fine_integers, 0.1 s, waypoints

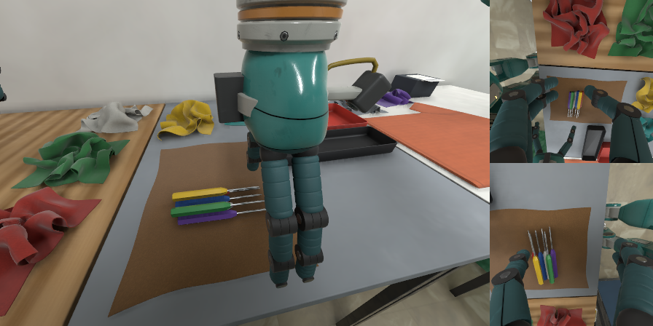R 316 -71 92, -1 0 -100, -100 2 1, 126, tips 0 -74 146, 12 73 147, -12 73 147. L 370 171 210, -1 0 -100, 100 0 -1, 39, tips 0 29 145, 12 -28 146, -12 -28 146. Base. Head -12 38. Camera 193 -18 248, 77 -17 -61, -21 -98 0
31631,-7095,9154,21941,-22363,-54,12610,0,-7404,14555,1152,7325,14681,-1151,7276,14681,36970,17142,20979,-22202,-22139,142,3913,0,2858,14515,1152,-2764,14625,-1151,-2764,14625,0,0,0,-2107,6608

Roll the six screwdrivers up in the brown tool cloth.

31631,-7094,9054,21943,-22363,-55,12591,0,-7204,14555,1151,7125,14681,-1152,7076,14681,36830,16968,20779,-22247,-22108,120,4137,0,3058,14515,1152,-2802,14633,-1152,-2802,14632,-1,13,-5,-2245,6546
